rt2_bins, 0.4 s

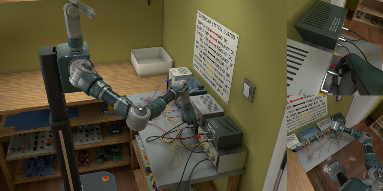R 618 -250 123, 37 33 -87, -8 -92 -39, 3, tips 17 34 105, 19 60 107, 6 44 63, -10 42 56, -22 41 51. Base. Camera 73 -1411 1031, 19 84 -51, 97 -23 -1

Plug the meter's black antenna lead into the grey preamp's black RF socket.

0 137 129 129 128 129 118 255 128 128 128 128 128 128 128 128 128 128 128 128 128 128 128 128 128 128
